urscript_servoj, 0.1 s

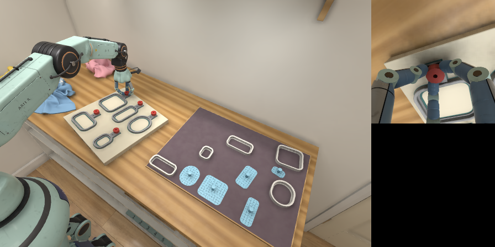R joints -17 70 41 -1 65 167, 661 203 869, 0 1 -100, -86 -50 0, 21, tips 0 -17 145, 21 7 146, -14 9 146. Torso joints 318. Base. Camera 78 -534 1551, 60 34 -72, 53 -85 4
servoj([-0.2900, 1.2174, 0.7208, -0.0119, 1.1298, 2.9078])
rq_move(217)
set_thumb([0.000, -0.017, 0.145])
set_index([0.021, 0.007, 0.146])
set_middle([-0.014, 0.009, 0.146])
set_torso([0.318])
set_base([0.000, 0.000, 0.0000])

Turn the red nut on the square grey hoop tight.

servoj([-0.2884, 1.2158, 0.7248, -0.0118, 1.1279, 2.9114])
rq_move(210)
set_thumb([0.000, -0.020, 0.145])
set_index([0.024, 0.009, 0.146])
set_middle([-0.017, 0.011, 0.146])
